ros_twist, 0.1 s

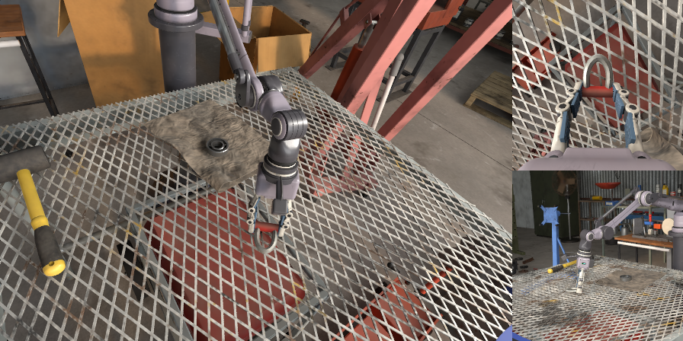R 585 386 28, 20 2 -98, 8 -100 -1, 49. Camera 945 345 553, -70 -1 -72, -14 98 13

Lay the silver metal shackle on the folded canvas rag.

twist: {linear: {x: -0.056, y: -0.014, z: 0.170}, angular: {x: 0.00, y: 0.00, z: 0.00}}
gripper: {position: 0.040}
